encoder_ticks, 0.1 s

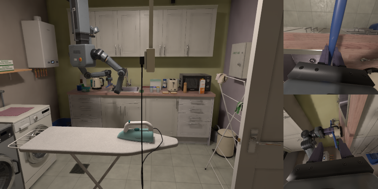R joints 41 40 -123 78 64 21 -25, 422 -110 1038, 56 83 4, 3 3 -100, 50. L joints 25 -6 -25 74 36 -100 8, 541 94 1037, 1 -1 -100, -33 94 -1, 18. Torso joints 672. Base. Camera -1396 -1759 1497, 82 52 -23, 54 -84 0
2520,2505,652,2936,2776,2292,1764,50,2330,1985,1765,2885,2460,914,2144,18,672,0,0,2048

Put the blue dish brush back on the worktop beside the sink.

2520,2504,652,2936,2776,2292,1764,50,2318,1989,1787,2895,2411,919,2075,12,672,0,0,2048
